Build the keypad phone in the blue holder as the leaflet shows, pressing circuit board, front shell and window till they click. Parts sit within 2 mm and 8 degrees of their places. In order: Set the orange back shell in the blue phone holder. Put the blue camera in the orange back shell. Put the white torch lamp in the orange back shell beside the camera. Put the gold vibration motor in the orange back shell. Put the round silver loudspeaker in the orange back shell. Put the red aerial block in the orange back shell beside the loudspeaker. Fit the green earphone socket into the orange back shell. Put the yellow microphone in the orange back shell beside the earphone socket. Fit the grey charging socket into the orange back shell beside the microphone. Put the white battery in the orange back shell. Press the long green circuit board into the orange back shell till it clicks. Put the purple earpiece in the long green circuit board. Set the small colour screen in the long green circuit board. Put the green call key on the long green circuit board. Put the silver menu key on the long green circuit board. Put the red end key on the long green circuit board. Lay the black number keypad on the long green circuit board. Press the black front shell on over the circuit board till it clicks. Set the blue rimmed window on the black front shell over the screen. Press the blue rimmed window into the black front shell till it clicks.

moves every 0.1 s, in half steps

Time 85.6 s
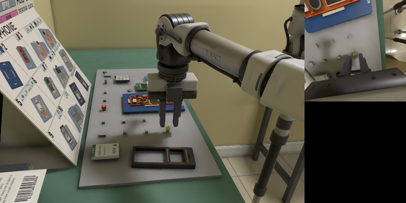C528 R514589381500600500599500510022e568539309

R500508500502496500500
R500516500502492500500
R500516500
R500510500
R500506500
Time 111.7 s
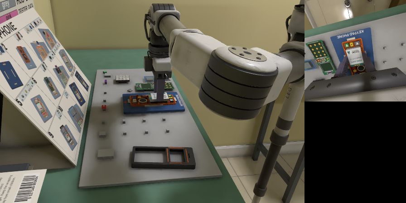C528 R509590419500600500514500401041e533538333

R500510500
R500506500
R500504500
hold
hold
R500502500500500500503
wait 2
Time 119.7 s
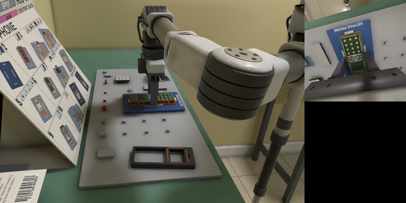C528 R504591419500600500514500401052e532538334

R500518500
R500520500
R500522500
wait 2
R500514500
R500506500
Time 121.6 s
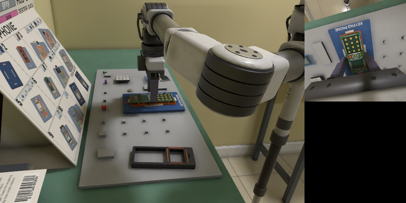C528 R504588419500600500514500401055e531537334

R457474536
R443482552500500500474
R428490563
R418494570
R412498573500498502500
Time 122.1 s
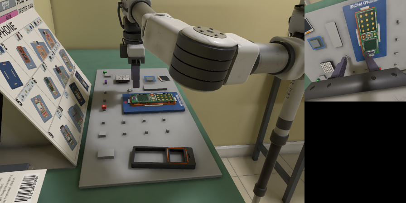C528 R488584432501600500514499401045e521534349

R413500575
R413508575
R414516572502500502500
R427526561
R446530545
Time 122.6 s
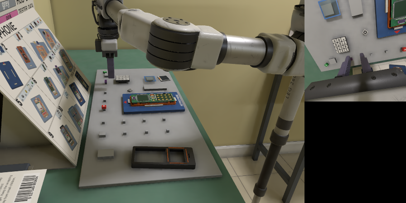C528 R468587450501600500515500401029e511535372

R466524527500500504500
R481514514
R492506505
hold
hold
hold
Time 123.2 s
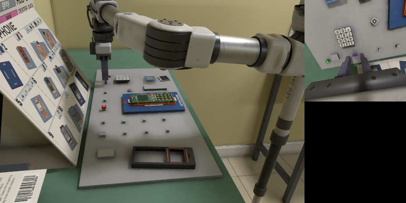C528 R463590454500600500515500401029e510537377

hold
R500504500500500498500
R500506500
R500512502
R500514500
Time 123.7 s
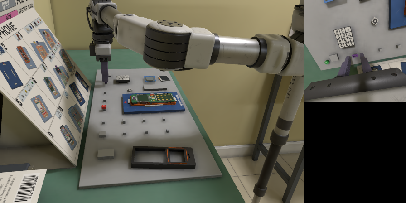C528 R463592454501600500515500401029e510537378

R500514500
R500508500
R500506500
hold
R500502500498502498486
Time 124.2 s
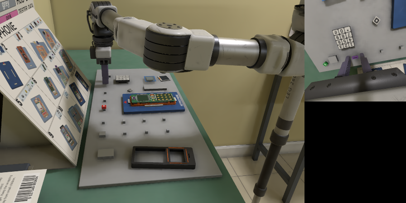C528 R463594454501600500515500401029e510538377

hold
R500500500500500500500
hold
hold
hold
hold
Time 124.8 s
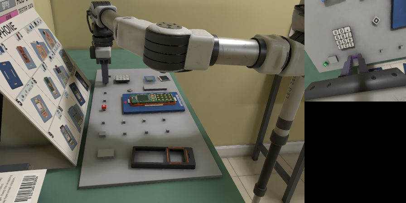C528 R463594454501600499514499401017e510538378

hold
R500492500
R500482498
R507468491
R516460478
R528462461
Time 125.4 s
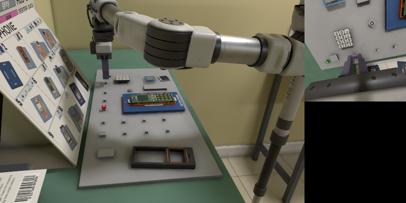C528 R464588452501600500514499401017e511536375

R539472446
R548484435
R553494427
R557500422e534510414
R559504422e538512416
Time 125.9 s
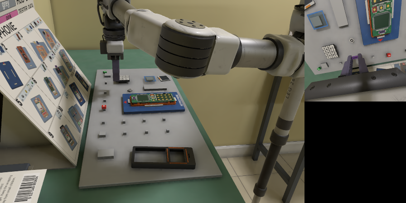C528 R476584436500600500514500401017e517534356

R559508422
R555512422
R546516435
R534516453
R521514472
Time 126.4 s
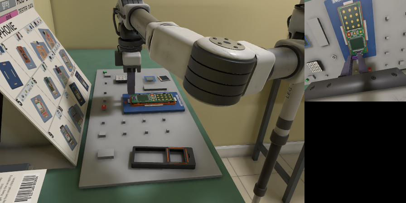C528 R489587419500600500514500401017e528536338

R510508483
R505504493
hold
hold
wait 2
R500504500
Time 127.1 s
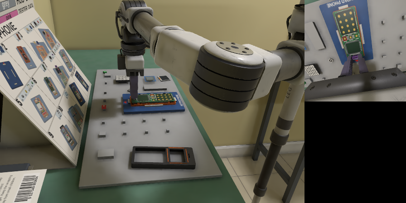C528 R490588417501600500514500401017e529537336

R500508500
R502510500
R500508500
R500506500
R500504500
